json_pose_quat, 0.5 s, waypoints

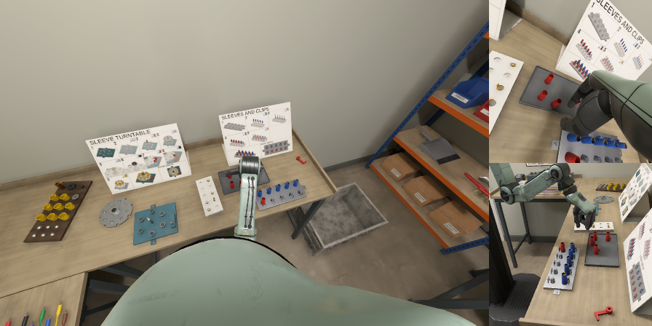R 567 -166 117, -13 3 -99, 95 -28 -13, 15, tips 20 32 149, 20 80 150, 8 53 89, -14 49 80. Base. Head -17 52. Camera 102 -22 884, 59 -18 -79, -29 -96 0
{"arm": {"position": [0.567, -0.166, 0.117], "rotation": [0.050, -0.798, -0.599, 0.045], "gripper": 0.015, "thumb": [0.020, 0.032, 0.149], "index": [0.020, 0.080, 0.150], "middle": [0.008, 0.053, 0.089], "ring": [-0.014, 0.049, 0.080]}, "base": [0.000, 0.000, 0.000], "head": [-0.298, 0.908]}

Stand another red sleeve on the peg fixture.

{"arm": {"position": [0.617, -0.121, 0.103], "rotation": [-0.003, -0.554, -0.832, -0.007], "thumb": [0.019, 0.032, 0.149], "index": [0.020, 0.079, 0.150], "middle": [0.008, 0.053, 0.090], "ring": [-0.014, 0.049, 0.079]}}
